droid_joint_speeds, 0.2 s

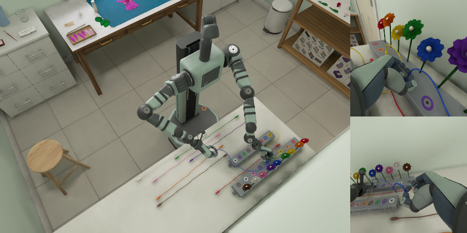R joints 127 78 30 119 -1 9 -21, 521 -247 173, 31 81 -51, 93 -36 -1, 0, tips 14 29 91, 16 43 92, 5 37 56, -9 36 49. L joints 76 -11 76 29 36 48 29, 734 18 58, 76 -32 -57, -33 -94 8, 0, tips 15 -30 90, 16 -48 91, 5 -37 56, -8 -35 50. Torso joints 682. Base. Camera 862 -747 1570, -43 27 -86, 57 82 -3

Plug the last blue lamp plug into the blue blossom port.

[-0.31, -0.76, 0.16, 0.25, -0.28, 0.81, 0.47, 0.99, 0.000, 0.000, 0.000, 0.000, 0.000, 0.000, 0.000, 0.000, 0.000, 0.000, 0.000, 0.000, 0.20, 0.39, 0.07, 0.93, 0.50, 0.37, 0.52, 0.83, -0.002, 0.024, 0.005, -0.005, -0.027, 0.002, 0.000, 0.000, 0.007, 0.000, 0.003, 0.010, 0.000, 0.000, 0.000, 0.00]
